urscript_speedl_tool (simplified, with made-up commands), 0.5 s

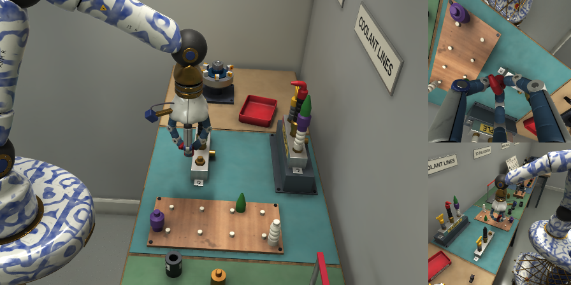R -32 625 799, 1 100 -1, 0 1 100, 18, tips 0 -17 145, 14 8 144, -15 9 145. Base. Camera 760, 3 61 80, 100 -4 0

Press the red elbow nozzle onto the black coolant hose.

speedl(in_tool([-0.032, 0.169, -0.125, 0.00, 0.00, 1.21]), a=5)
rq_move(250)
set_thumb([0.000, 0.000, 0.000])
set_index([0.000, 0.000, 0.000])
set_middle([0.000, 0.000, 0.000])
set_base([0.000, 0.000, 0.000])
